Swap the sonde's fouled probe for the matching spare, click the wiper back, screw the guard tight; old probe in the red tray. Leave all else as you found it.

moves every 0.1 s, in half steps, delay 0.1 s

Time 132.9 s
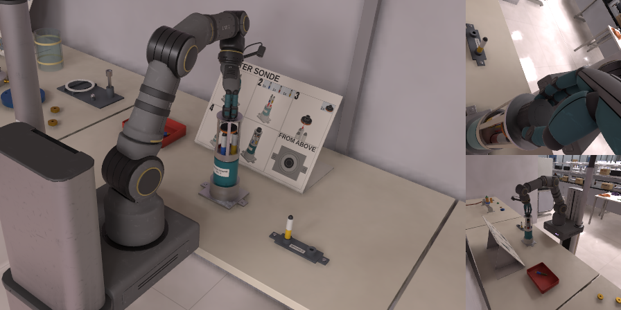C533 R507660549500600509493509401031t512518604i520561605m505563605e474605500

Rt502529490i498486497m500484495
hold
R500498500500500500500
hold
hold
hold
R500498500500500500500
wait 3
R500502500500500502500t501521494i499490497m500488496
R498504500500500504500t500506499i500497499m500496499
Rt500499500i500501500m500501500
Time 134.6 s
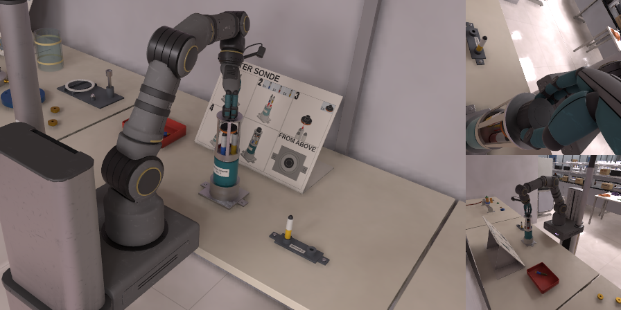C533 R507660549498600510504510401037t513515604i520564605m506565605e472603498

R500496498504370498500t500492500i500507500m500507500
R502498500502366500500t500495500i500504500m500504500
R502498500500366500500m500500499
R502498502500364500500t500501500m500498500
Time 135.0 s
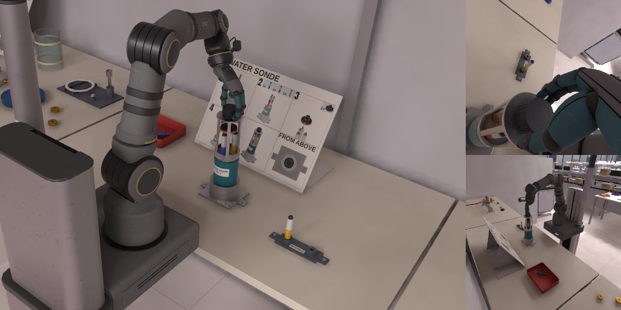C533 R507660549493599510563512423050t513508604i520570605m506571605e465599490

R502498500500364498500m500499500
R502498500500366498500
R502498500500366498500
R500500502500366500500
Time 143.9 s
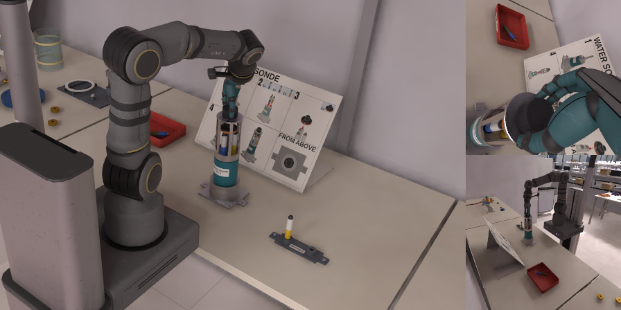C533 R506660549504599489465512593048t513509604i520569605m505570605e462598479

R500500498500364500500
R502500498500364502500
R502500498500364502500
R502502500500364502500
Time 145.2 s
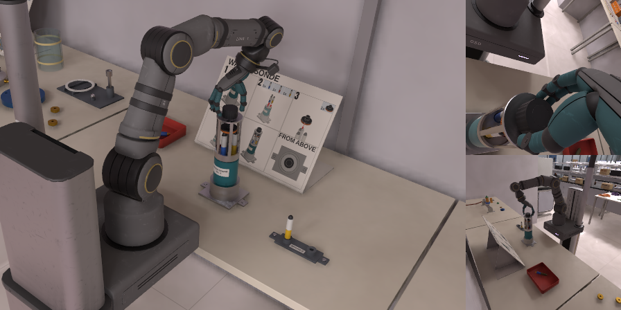C533 R506660549511599503404512473047t513509604i520569605m505569605e472604502

Rt500506500i500498500m500498500
Rt501520496i499492499m500492498
Rt503534488i498484496m500485494
Rt505541480i498478493m500479491
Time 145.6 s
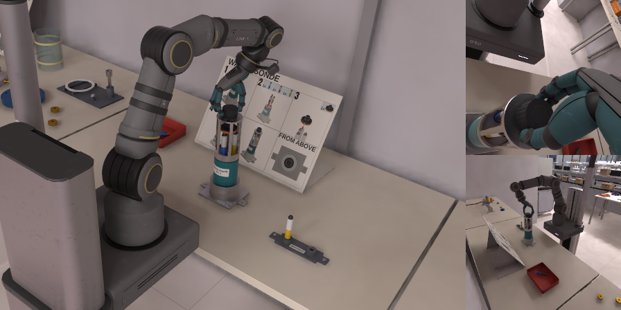C533 R507660549511599503404512473035t512516605i520564606m505564605e472604502

R500500500500522500500t506540481
R498500498500564500500t506542480i497476492m499477491
R500500498500602500500i496477493
R500500500502626500500t507540482i496479494m499479492
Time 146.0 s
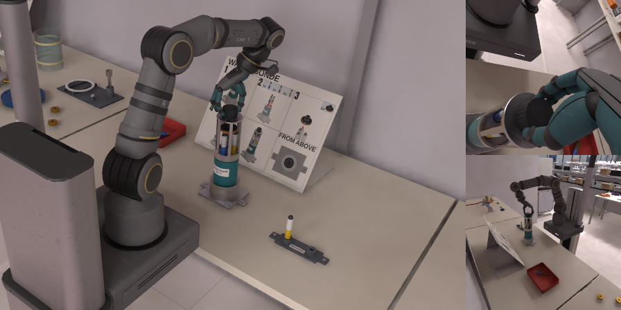C533 R507660549511599501401511492032t511518604i521561605m505562605e471603499

R500500502500634500500t507535485i498482495m500483494
R500500502500636500500t506531489i499484496m500485495
R502500500500636500500t505528491i498486497m499487496
R502500500500636500500t505525492i498488497m500488496
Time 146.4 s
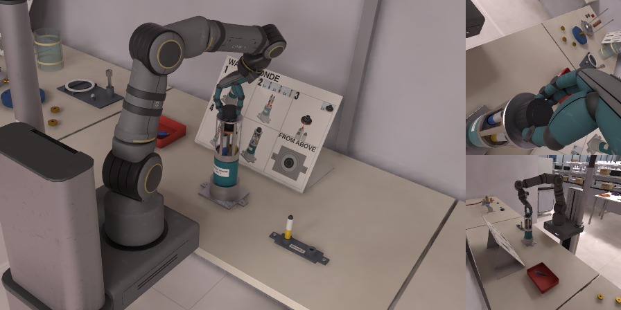C533 R507660549509599492423512562032t512517604i521562605m505562605e465599487

R502500500500636500500t505523493m500489497
R502500500500636500500t504522494i498488497
R502500498502636500500t504526492i498486497m500487496
R502500498502636498500t505533487i497481495m499483494
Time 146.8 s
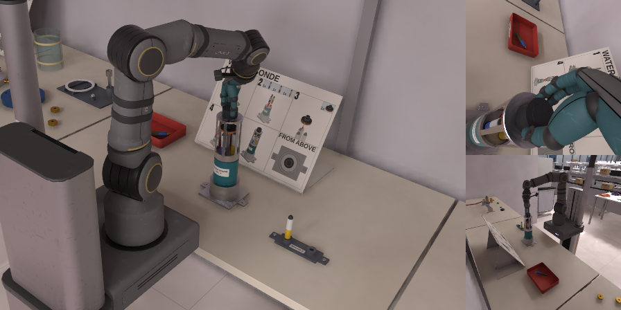C533 R507660549502599488480512597032t513517604i521563605m505563605e460597475

R502500498500634498500t505537484i497479494m499481493
R502500498500634498500t506539482i497478493m500479492
R502500498500634498500t506540482i498477493
R502500498500636498500i498476493m500478492
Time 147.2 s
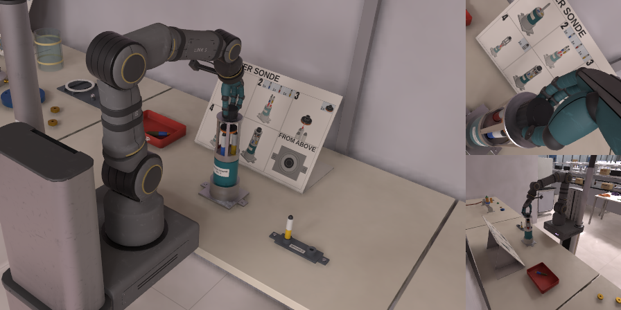C533 R506660549492599491561512578032t513518604i520563605m505563605e451598468

R500500500500636498500t505538483i498478493m499479492
R502500500500636498500t504534486i497481495m499481493
R502500498500636500500t504530489i498483496m500484495
R502500498500636500500t503527490i498485496m500485495
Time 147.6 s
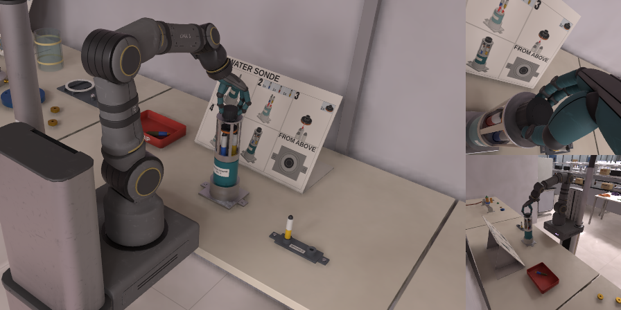C533 R506660549488599499598512513032t513518604i520563605m505563605e452597476

R502500498498636500500t503526492m500486496
R502500498498636500500t502524493i497486497m499487496
R502500498498636500500
R500500498500636500500i498487497m499488496
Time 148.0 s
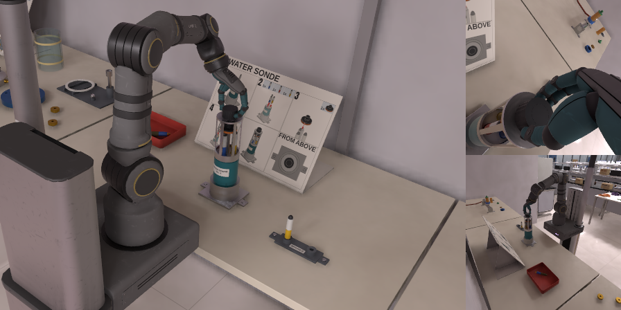C533 R507660549491599507578512439032t513517605i520562605m505562605e463599488

R500500498500634500500t503527491i499486497m500488496
R500500498500634500500t504534487i498482495m500484494
R500500498498612500500t504537485i498481495m500483494
R500500498498570500500t504538484i497480494m500482493
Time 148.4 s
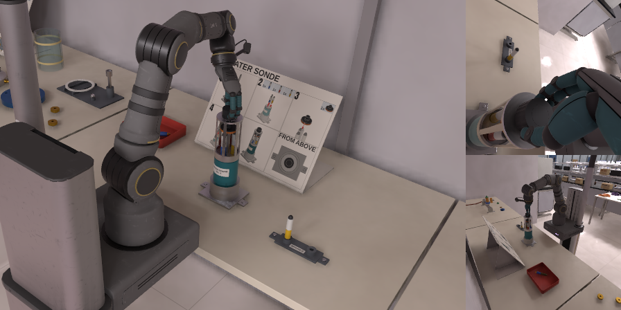C533 R507660549498599512513512402032t513517604i520562605m505562605e473603498

hold
Rt504537485i498481495m500483494
Rt504535486i498482495m500484494
Rt504532488i498484496m500485495
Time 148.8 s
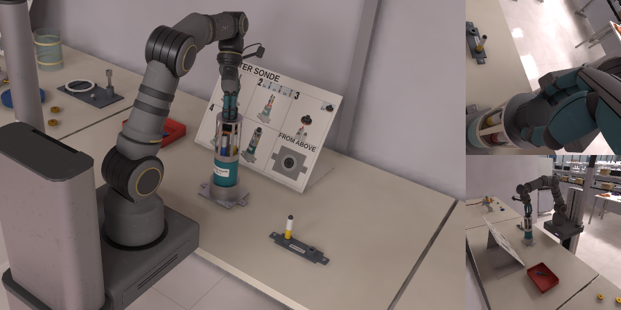C533 R506660549501599511492511401032t513517605i520562605m505561605e474604499

Rt502524493i498489497m500489496
Rt501508498i500496499m500496499
Rt500499500i500501500m500501500
Ri500501500
R502500500502492500500t500499500i500502500m500502500
R502500500502456500500t500499500i500502500m500503500
R502498500500416500500t500495499i500505500m500506500
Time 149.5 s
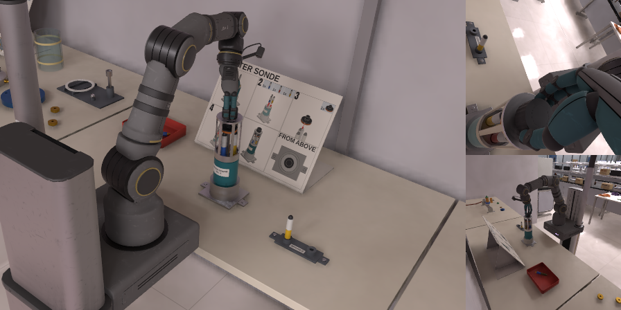C533 R507661549500599512499512401038t513514605i521564605m505564605e473603498

R502498500500384500500t500492500i500508500m500508500
R502498500500370500500t500495500i500505500m500505500
R502498500500366500500t500499500i499501500m500501500
R502498500500366500500
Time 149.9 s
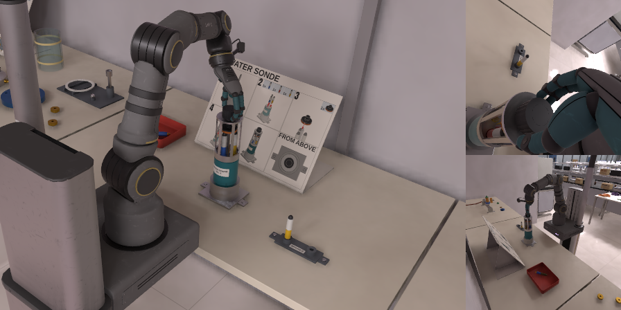C533 R507660549492599509563512423050t513508604i520570605m505571605e465599490

R502498502500366498500
R502498502500366498500
R502498500500364498500
R502498500500364500500
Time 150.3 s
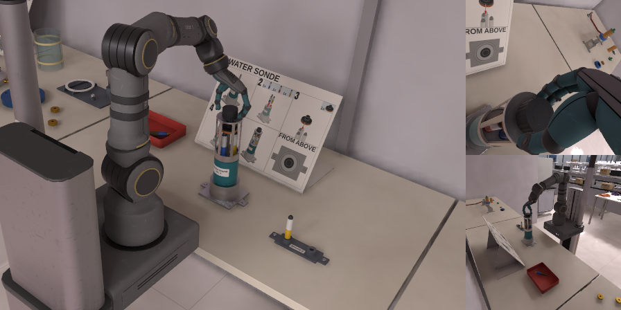C533 R506660549488599502597512480048t513508604i520569605m505570605e457597481

R500498500500364500500
R502498502500366500500
R502498502502366498500
R502498502502366500500
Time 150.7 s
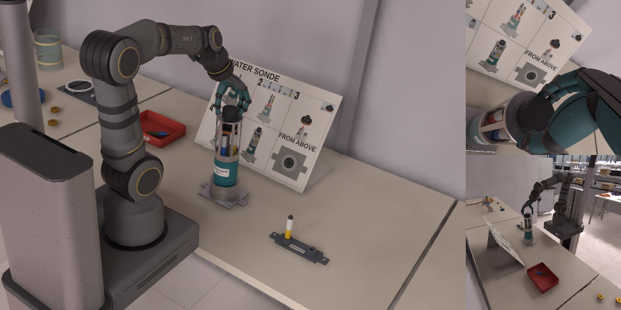C533 R506660549491599492578512562048t513508604i520569605m505570605e450598470

R502500500502366500500
R502500500502364500500
R502500502502364500500
R502498502502364500500
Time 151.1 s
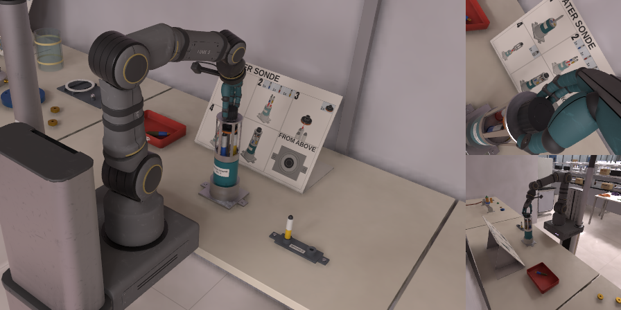C533 R506660549499599488512512598048t513508604i520569605m505570605e456598470

R502498502502364500500
R502500500502364500500
R500500500500364500500
R500500500500364502500
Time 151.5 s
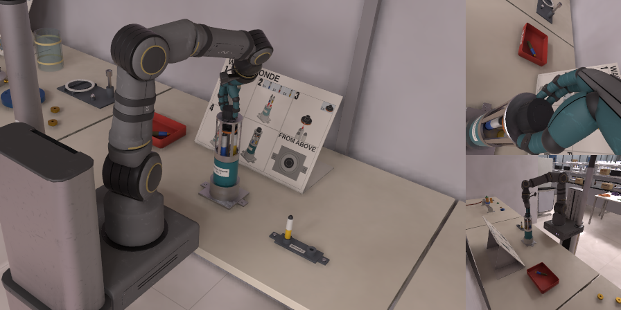C533 R506660549508599491440512579048t513509604i520569605m505570605e463598483

R500500500500364502500
R500500500500364502500
R502502498500364500500
R502502498500372500500
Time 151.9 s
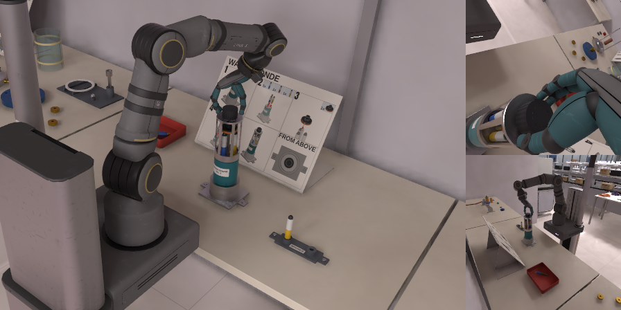C533 R506660549512599499402512513048t513509604i520569605m505570605e470602497

R502500500498410502500
R502500500498452502500
hold
hold
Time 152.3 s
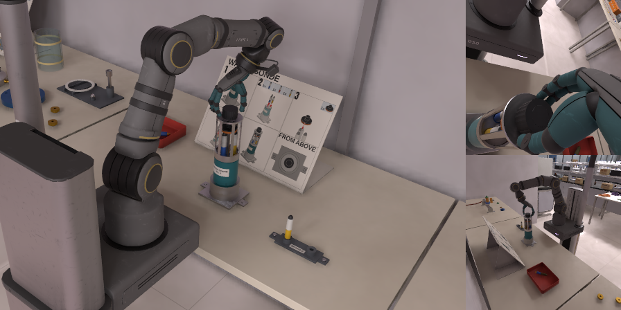C533 R507660549511599503404511473048t513509604i520569605m505570605e472604502

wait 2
Rt500506500i500494500m500494500
Rt500512500i500489500m500489500
Rt500512500i500489500m500488500
Rt500511499i500496500m500496499
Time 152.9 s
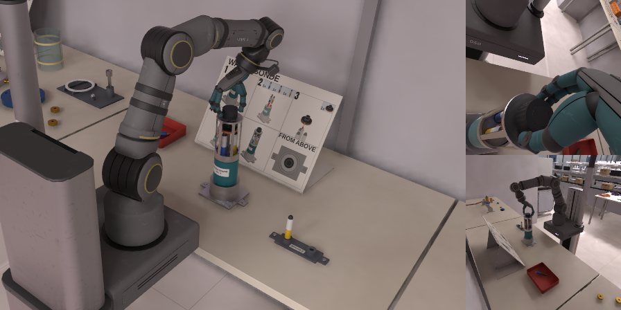C533 R507660549511599503404511473038t513513604i520564605m505564605e472604502

Rt502526492i499490497m500490495
Rt504540483i498482494m499482492
R500500500500522500500t504541481i498480494m499480492
R500500500500564498500t504542480i497477493m499478491
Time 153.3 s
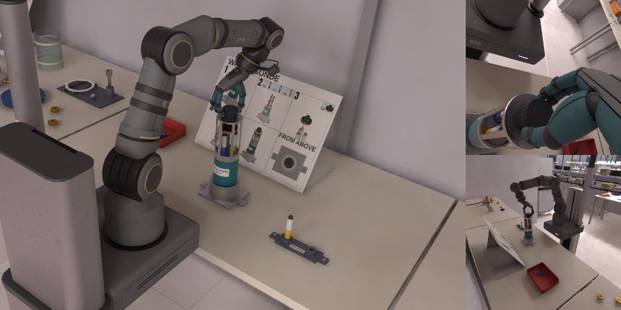C533 R507660549511599503404511473032t513518604i520561605m505562605e472605502

R498500502502602498500
R500500502502624498500
R500500502500632500500t504540481i498479493m500479492
R502500502500634500500t504537483i498481494m500481493
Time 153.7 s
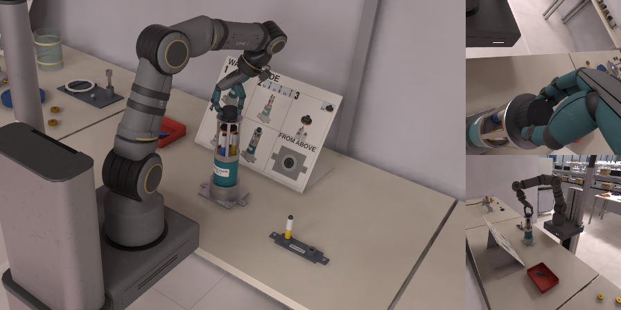C533 R506660549512599497405512528031t513518605i519561605m504562605e468601493

R502500502500634500500t503535486i498482495m500482494
R504500502500634500500t503534486i498483495m500483494
R504500502500634500500t503532487
R504500500500634500500t503532488
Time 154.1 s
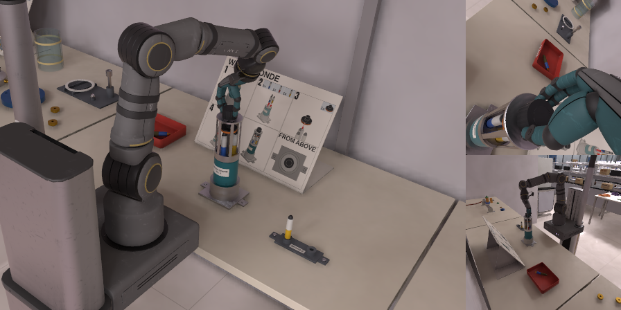C533 R506661549506599489452512587031t513518604i519561605m504562605e461597479

R504500500502634500500t503531489i499484496m501484495
R506500498502634500500
R504500498500634498500
R504500498500634498500t503530489
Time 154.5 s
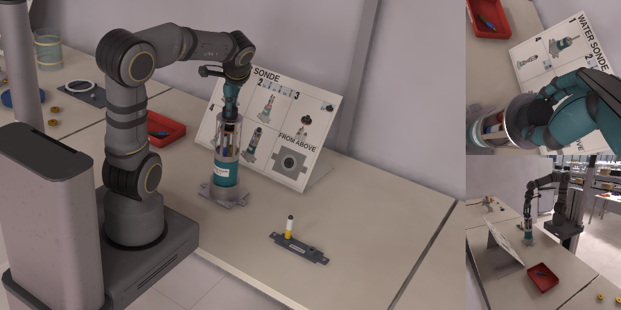C533 R506661549498599488517512598031t513518604i521561605m506563605e456598470

R504500498498634498500
R504500496500636500500
R504500496498636500500t503531488i497483495m499482494
R502500496498636500500
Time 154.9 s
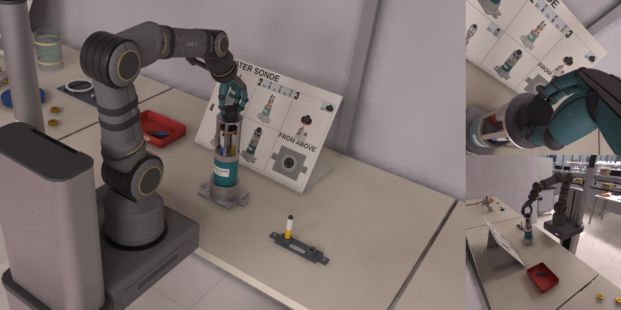C533 R506661549489599495586512550031t513518604i521561605m506563605e450598471

R502500496498636500500
R502500496498636500500t504532488
R502500496498628500500
R500500496498614500500
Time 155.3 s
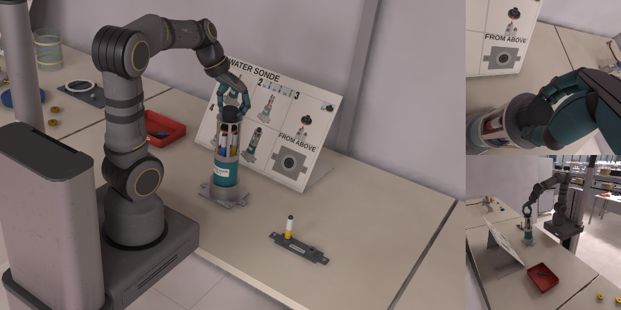C533 R507661549488599504596512476031t513518604i521561605m506563605e457597482

R500500496498596500500
R500500496498580500500
R500500496498566500500
R500500496500554502500
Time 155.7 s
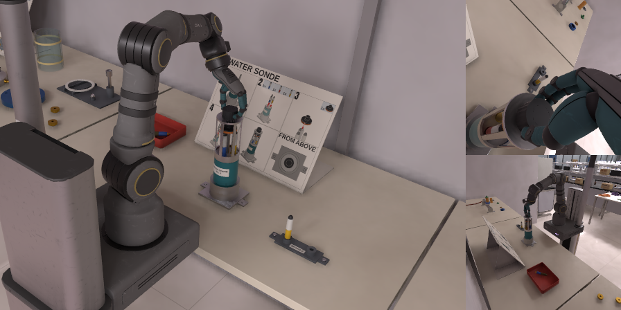C533 R507661549492599508569511429031t512518604i521561605m506563605e465599490

R498500496500546502500
R498500496500542502500
R498500496500536502500
R498500496500526502500t508532488
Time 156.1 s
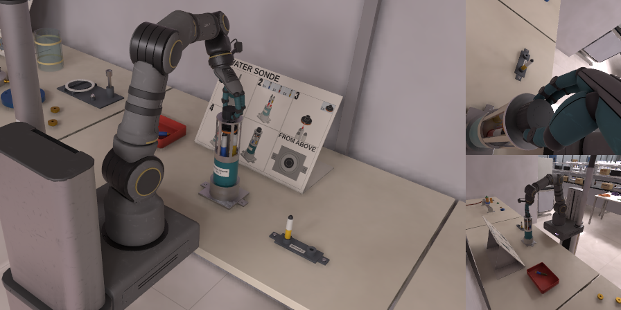C533 R507661549495599510548511413031t509518604i521560605m507563605e468601493

R496500496500518502500
R496500496500514500500
R496500496500514500500t510532488i497486496m498483494
R496498496500514500500
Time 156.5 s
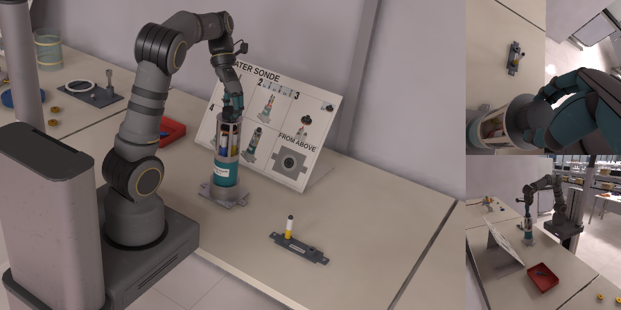C533 R507661549496599510539511409031t509517604i521560605m507563605e469601495

R496498498502514502500
R498500498502514502500t512532488
R498498498500496500500
hold
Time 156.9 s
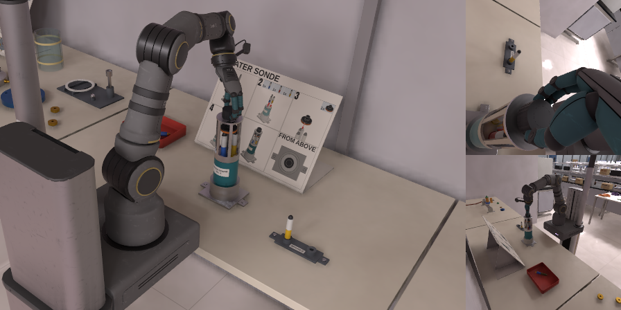C533 R507661549497599511533511406031t508518604i522560605m507563605e470601495

R498498498t514532488i496486496m497482494
hold
hold
R500498498500500500500
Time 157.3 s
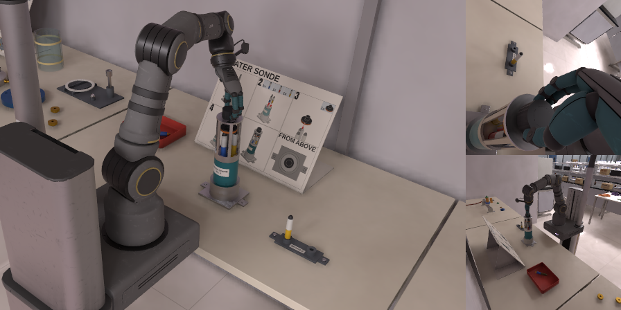C533 R507661549497599510538510408031t511517604i520560605m506563605e469601495

hold
R498498498
Rt513532487
Rt509522494i498490498m499488497
R498498498500504502500t502505499i500498499m500497499
Rt499499500i500501500m500501500
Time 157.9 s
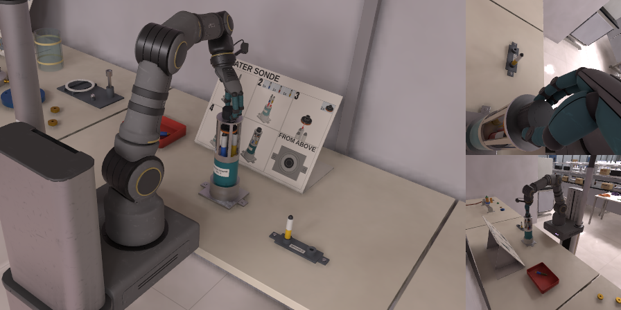C533 R507661550497599510538510408032t512517604i520560605m506563605e469601495

Rt499499500i500501500m500501500
R498492498500498500500t500499500i499502500m500502500
R498474498500482500500t500498500i499502500m500502500
R496450494496462500500t500492499i499507500m500506500
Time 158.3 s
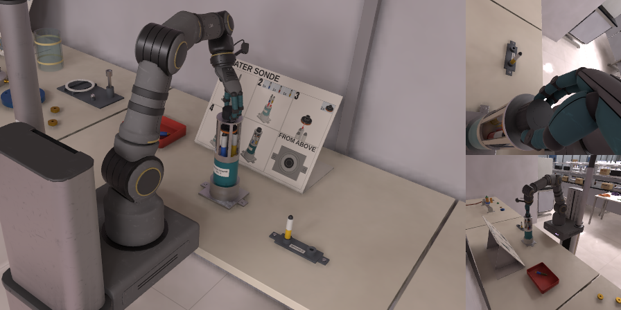C533 R507660549497599510538510408037t511514605i521563605m506566606e469601495

R493422488494438498500t501488500i499513500m500511500
R485404479492422496500i500513500m499511500
R478396469490412493500i500506500m499506500
R472402460490412491500t501498500m500501500
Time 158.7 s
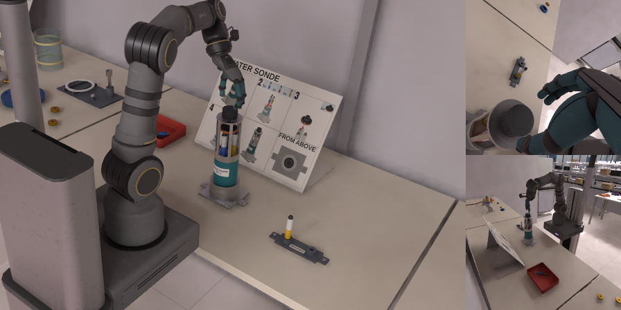C533 R505647547496600505567507427060t512504604i520576605m506576606e461598486

R470418458492422492500m500499500
R474438462494438494500
R483464475496462496500
hold
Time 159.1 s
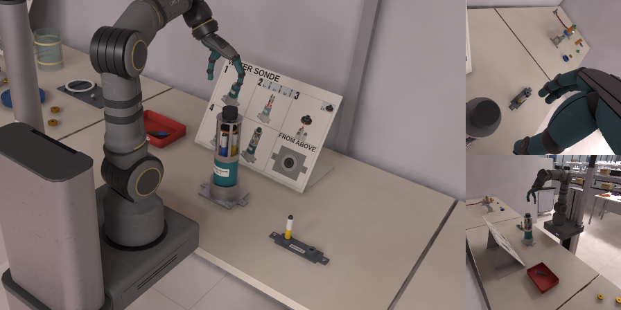C533 R500634540499600500592501462061t513502604i520576605m505576606e449598473

R500496498
hold
hold
hold
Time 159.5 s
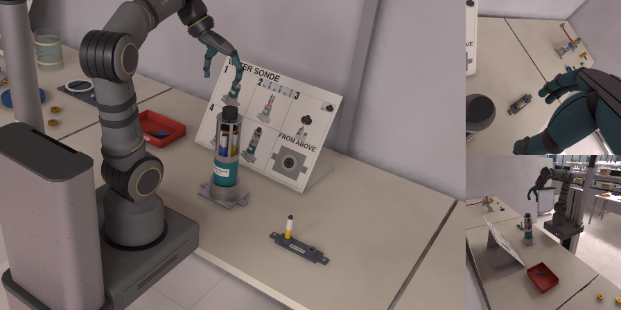C533 R500633539500600500594500466061t513502604i520576605m505576606e449598473

hold
hold
hold
hold
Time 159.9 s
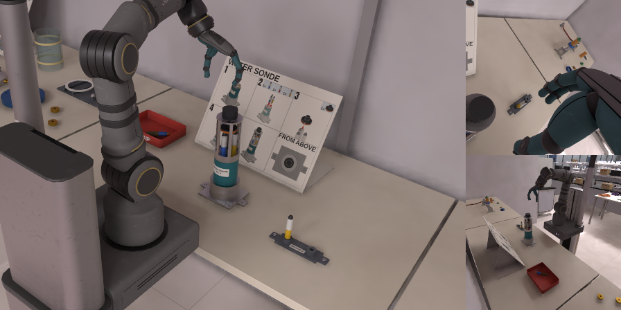C533 R500633539500600500594500466061t513502604i520576605m505576606e449598473

hold
hold
hold
hold
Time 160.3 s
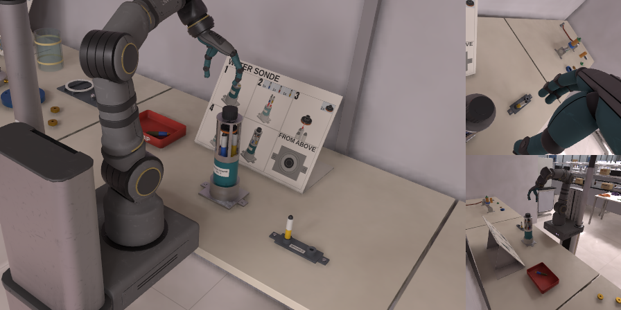C533 R500633539500600500594500466061t513502604i520576605m505576606e449598473

done
